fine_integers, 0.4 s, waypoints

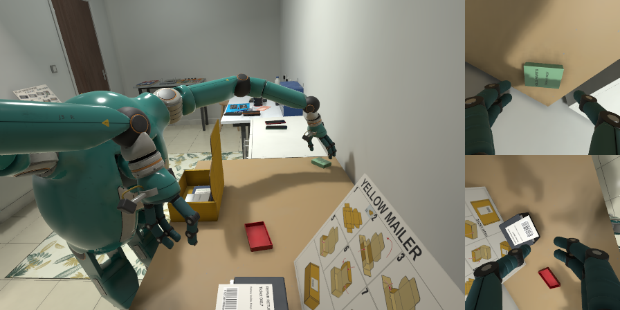R 411 -183 1005, 31 0 -95, -95 -1 -31, 36, tips 0 -27 145, 12 26 146, -12 26 147. L 531 664 866, 19 24 -95, -85 52 -4, 99, tips 0 59 145, 12 -57 146, -12 -57 147. Base. Camera 718 -500 1357, -45 80 -39, 89 46 -7
41149,-18311,100494,-20569,20432,-3261,3585,0,-2730,14523,1151,2558,14613,-1152,2572,14696,53053,66410,86563,-14014,24797,1648,9906,0,5879,14539,1151,-5732,14647,-1151,-5743,14683,0,0,0

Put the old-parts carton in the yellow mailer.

41181,-18308,100475,-20565,20438,-3262,3565,0,-2737,14486,1152,2571,14607,-1151,2586,14647,53165,66368,82184,-13829,24890,1617,9959,0,5901,14534,1152,-5768,14642,-1151,-5779,14678,-12,3,0
